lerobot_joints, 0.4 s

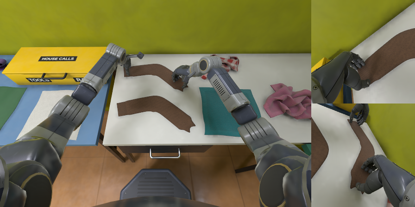R joints 30 47 -56 67 51 -61 -23, 609 -131 802, 0 0 -100, 76 65 1, 46, tips 15 17 125, 21 77 125, 4 77 125, -12 78 122, -27 80 109. L joints 12 57 -48 43 22 -55 27, 712 159 802, 0 0 -100, -100 -6 0, 45, tips 15 -17 125, 21 -77 125, 4 -77 125, -12 -78 122, -27 -80 109. Torso joints 559. Base. Head 0 58. Camera 104 0 1405, 53 0 -85, 0 -100 0
{"right_j1.pos": 30.1, "right_j2.pos": 46.7, "right_j3.pos": -56.5, "right_j4.pos": 66.7, "right_j5.pos": 51.5, "right_j6.pos": -60.6, "right_j7.pos": -23.4, "right_grip.pos": 47, "right_thumb_x.pos": 14.6, "right_thumb_y.pos": 16.8, "right_thumb_z.pos": 124.5, "right_index_x.pos": 20.9, "right_index_y.pos": 77.4, "right_index_z.pos": 125.1, "right_middle_x.pos": 4.1, "right_middle_y.pos": 77.3, "right_middle_z.pos": 124.9, "right_ring_x.pos": -12.4, "right_ring_y.pos": 77.9, "right_ring_z.pos": 121.8, "right_little_x.pos": -27.3, "right_little_y.pos": 79.8, "right_little_z.pos": 109.3, "left_j1.pos": 12.0, "left_j2.pos": 56.5, "left_j3.pos": -48.2, "left_j4.pos": 43.2, "left_j5.pos": 22.3, "left_j6.pos": -55.0, "left_j7.pos": 27.4, "left_grip.pos": 47, "left_thumb_x.pos": 14.6, "left_thumb_y.pos": -16.8, "left_thumb_z.pos": 124.5, "left_index_x.pos": 20.9, "left_index_y.pos": -77.1, "left_index_z.pos": 125.2, "left_middle_x.pos": 4.1, "left_middle_y.pos": -77.3, "left_middle_z.pos": 125.0, "left_ring_x.pos": -12.4, "left_ring_y.pos": -78.1, "left_ring_z.pos": 121.7, "left_little_x.pos": -27.3, "left_little_y.pos": -79.8, "left_little_z.pos": 109.3, "t1.pos": 558.6, "forward.pos": 0.0, "left.pos": 0.0, "turn_left.pos": 0.0, "pan.pos": -0.1, "tilt.pos": 58.0}

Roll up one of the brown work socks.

{"right_j1.pos": 30.1, "right_j2.pos": 46.5, "right_j3.pos": -56.5, "right_j4.pos": 66.3, "right_j5.pos": 51.4, "right_j6.pos": -60.2, "right_j7.pos": -23.6, "right_grip.pos": 48, "right_thumb_x.pos": 14.7, "right_thumb_y.pos": 16.5, "right_thumb_z.pos": 124.6, "right_index_x.pos": 20.9, "right_index_y.pos": 77.6, "right_index_z.pos": 125.1, "right_middle_x.pos": 4.1, "right_middle_y.pos": 77.9, "right_middle_z.pos": 124.9, "right_ring_x.pos": -12.4, "right_ring_y.pos": 77.4, "right_ring_z.pos": 121.7, "right_little_x.pos": -27.3, "right_little_y.pos": 79.8, "right_little_z.pos": 109.3, "left_j1.pos": 12.0, "left_j2.pos": 56.3, "left_j3.pos": -48.2, "left_j4.pos": 43.0, "left_j5.pos": 22.2, "left_j6.pos": -54.6, "left_j7.pos": 27.4, "left_grip.pos": 48, "left_thumb_x.pos": 14.8, "left_thumb_y.pos": -16.5, "left_thumb_z.pos": 124.6, "left_index_x.pos": 20.9, "left_index_y.pos": -77.2, "left_index_z.pos": 125.1, "left_middle_x.pos": 4.1, "left_middle_y.pos": -77.4, "left_middle_z.pos": 124.9, "left_ring_x.pos": -12.5, "left_ring_y.pos": -77.9, "left_ring_z.pos": 121.6, "left_little_x.pos": -27.3, "left_little_y.pos": -79.8, "left_little_z.pos": 109.3, "t1.pos": 558.6, "forward.pos": -0.1, "left.pos": -0.1, "turn_left.pos": 0.0, "pan.pos": 0.0, "tilt.pos": 58.0}
